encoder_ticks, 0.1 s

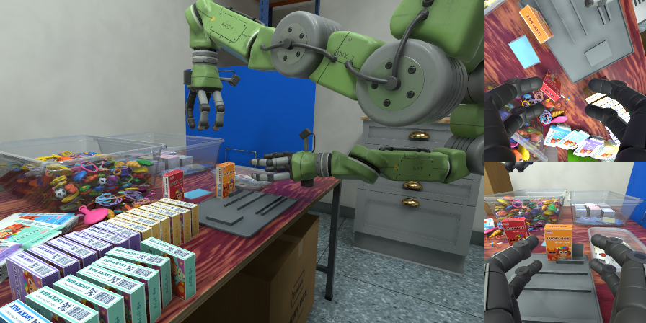R joints -46 -37 16 115 91 51 -27, 456 -56 101, 99 6 -13, 6 -100 1, 66, tips 19 -41 147, 18 41 147, -18 41 147, -18 -41 146. L joints -17 14 86 16 63 -154 48, 556 66 201, 2 4 -100, -84 54 1, 52, tips 18 34 133, 18 -34 134, -18 -34 134, -18 34 133. Torso joints 568. Base. Camera 98 622 269, 52 -83 -20, -85 -53 1
1530,1631,2224,3356,3086,2627,1735,66,19,-41,147,18,41,147,-18,41,147,-18,-41,146,1859,2208,3023,2225,2760,298,2593,52,18,34,133,18,-34,134,-18,-34,134,-18,34,133,568,0,0,2048

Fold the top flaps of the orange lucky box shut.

1518,1617,2226,3371,3077,2642,1733,66,19,-41,147,18,42,147,-18,42,147,-18,-41,146,1859,2208,3023,2225,2759,298,2593,52,18,33,134,18,-34,133,-18,-34,133,-18,34,133,568,0,0,2048
